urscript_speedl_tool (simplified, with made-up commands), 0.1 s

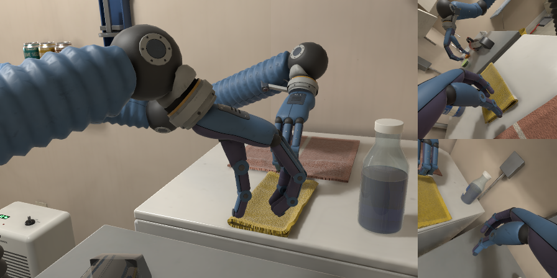R 51 254 484, 14 99 0, 99 -14 1, 35, tips 15 17 144, 23 67 142, 6 67 142, -10 68 137. L 149 323 791, -6 99 -13, 40 14 91, 37, tips 15 -15 145, 23 -67 142, 6 -67 142, -10 -68 137. Camera 371, -1 31 95, 100 5 0

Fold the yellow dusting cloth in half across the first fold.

right: speedl(in_tool([0.000, 0.000, 0.000, 0.00, 0.00, 0.00]), a=5)
right: rq_move(179)
right: set_thumb([0.000, 0.000, 0.000])
right: set_index([0.000, 0.000, 0.000])
right: set_middle([0.000, 0.000, 0.000])
right: set_ring([0.000, 0.000, 0.000])
left: speedl(in_tool([-0.045, -0.002, 0.039, -0.01, -0.02, 0.09]), a=5)
left: rq_move(174)
left: set_thumb([0.000, 0.000, 0.000])
left: set_index([0.000, 0.000, 0.000])
left: set_middle([0.000, 0.000, 0.000])
left: set_ring([0.000, 0.000, 0.000])
